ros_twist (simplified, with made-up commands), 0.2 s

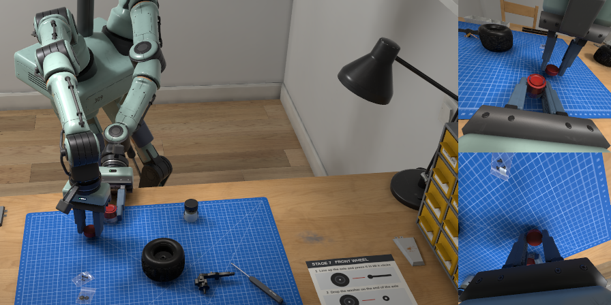R 431 -543 784, 0 0 -100, -90 -43 0, 32. L 423 -470 771, 58 -74 -34, -79 -62 0, 33. Camera 1288 -1287 1798, -45 68 -58, 81 58 5

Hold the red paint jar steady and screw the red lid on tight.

right_twist: {linear: {x: -0.007, y: 0.077, z: 0.163}, angular: {x: 0.00, y: 0.00, z: 0.63}}
right_gripper: {position: 0.024}
left_twist: {linear: {x: 0.000, y: 0.000, z: 0.000}, angular: {x: 0.00, y: 0.00, z: 0.00}}
left_gripper: {position: 0.025}
